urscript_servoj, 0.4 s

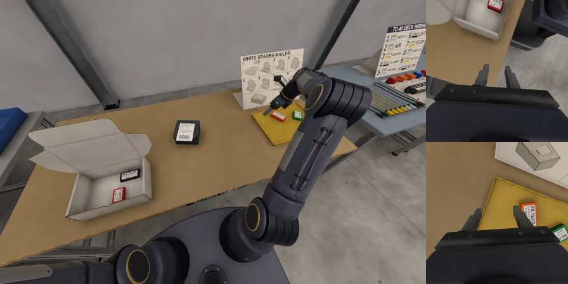R joints 23 29 -17 68 14 64 -69, 525 -502 99, 33 17 -93, 42 -91 -1, 72. L joints 12 4 -49 79 7 95 -137, 254 515 197, 8 -33 -94, -97 -24 0, 36. Torso joints 372. Base. Head -18 52. Camera 43 -23 598, 58 -19 -79, -31 -95 0
servoj([0.4055, 0.4987, -0.3048, 1.1791, 0.2418, 1.1147, -1.2104]) # right
rq_move(88) # right
servoj([0.2156, 0.0655, -0.8472, 1.3867, 0.1193, 1.6599, -2.3884]) # left
rq_move(172) # left
set_torso([0.372])
set_base([0.000, 0.000, 0.0000])
set_head([-0.3147, 0.9074])

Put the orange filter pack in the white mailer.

servoj([0.6450, 0.7537, -0.2624, 0.6568, 0.3164, 1.3943, -1.3543]) # right
servoj([0.2153, 0.0649, -0.8471, 1.3872, 0.1182, 1.6592, -2.3881]) # left
